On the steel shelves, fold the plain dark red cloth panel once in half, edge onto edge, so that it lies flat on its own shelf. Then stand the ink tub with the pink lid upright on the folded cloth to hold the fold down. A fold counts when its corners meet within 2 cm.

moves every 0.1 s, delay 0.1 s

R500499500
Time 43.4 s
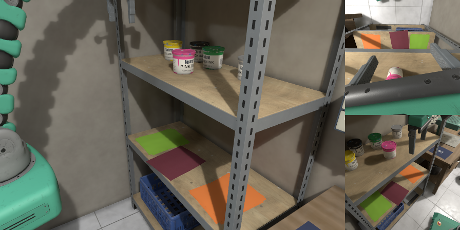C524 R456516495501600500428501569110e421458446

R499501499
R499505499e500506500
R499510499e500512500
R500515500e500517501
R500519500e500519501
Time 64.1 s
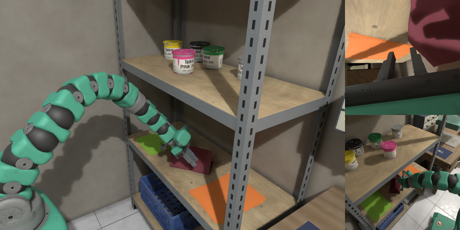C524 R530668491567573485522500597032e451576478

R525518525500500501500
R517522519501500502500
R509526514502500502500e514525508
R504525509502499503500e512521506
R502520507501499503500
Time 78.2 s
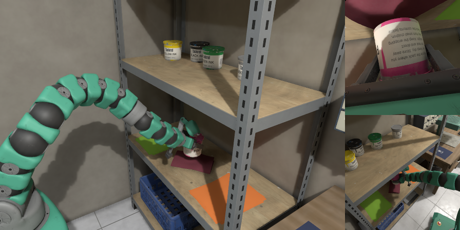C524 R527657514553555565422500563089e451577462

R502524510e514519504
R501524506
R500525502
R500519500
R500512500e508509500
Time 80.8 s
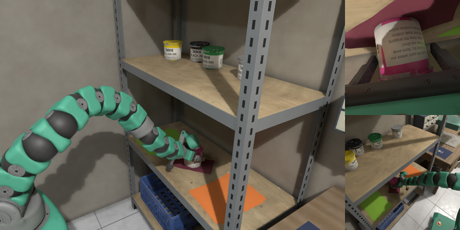C524 R528674517552554565422499563110e458589463

hold
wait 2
R496494495
R490488488
R483482480
R478479473499500500500
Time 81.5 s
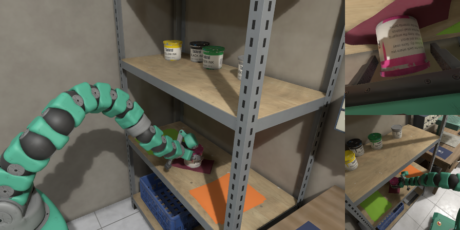C524 R525671513553554566422499563110e455587463

R476475471
R477475471
R480478476
R484485481e483488496
R491490489500500500500e488494498
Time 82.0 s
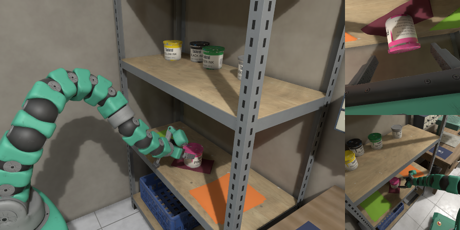C524 R512658498553554565422500563110e440574461

R496496494
R499499499
hold
hold
hold
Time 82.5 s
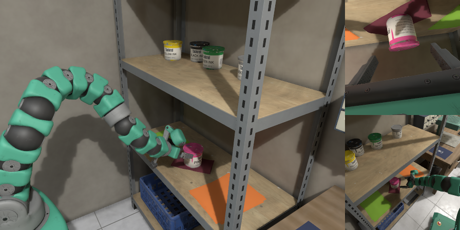C524 R511657497553554565422500563110e439574461

hold
hold
hold
hold
hold
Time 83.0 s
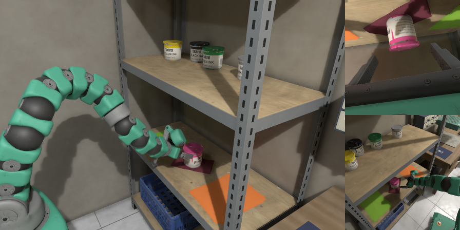C524 R511657497553554565422500563110e439573461

done
